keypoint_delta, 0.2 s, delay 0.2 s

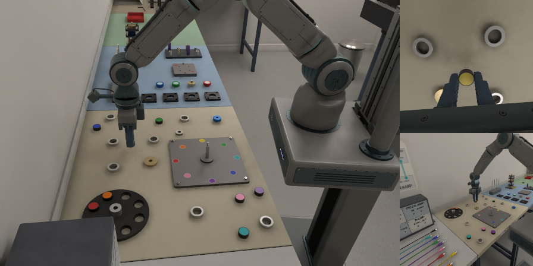R -175 591 779, 0 100 -1, -14 1 99, 24. Base. Camera 1490, 3 58 81, 100 -5 0

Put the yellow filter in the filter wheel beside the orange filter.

R509492399497500524504500477
